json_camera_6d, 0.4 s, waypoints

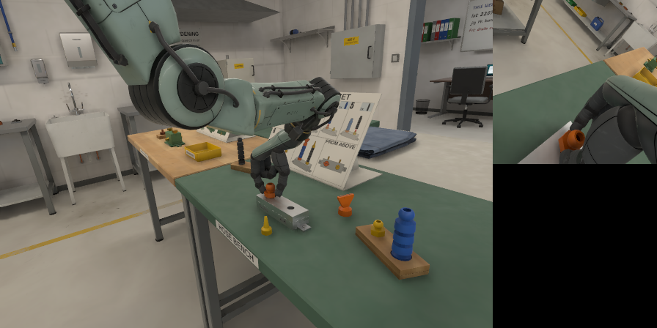R 64 66 715, 8 95 31, -82 -12 56, 13, tips 19 34 149, 21 79 150, 8 52 88, -13 48 78. Camera 1200, -8 -94 -33
{"arm": {"position": [0.064, 0.066, 0.715], "rotation": [-0.572, 0.300, -0.763, -0.816, -0.122, 0.565], "gripper": 0.013, "thumb": [0.019, 0.034, 0.149], "index": [0.021, 0.079, 0.150], "middle": [0.008, 0.052, 0.088], "ring": [-0.013, 0.048, 0.078]}}

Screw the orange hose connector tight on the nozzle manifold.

{"arm": {"position": [0.064, 0.065, 0.714], "rotation": [-0.958, 0.160, -0.237, -0.275, -0.291, 0.916], "gripper": 0.000, "thumb": [0.022, 0.053, 0.143], "index": [0.023, 0.061, 0.145], "middle": [0.008, 0.051, 0.082], "ring": [-0.013, 0.048, 0.073]}}
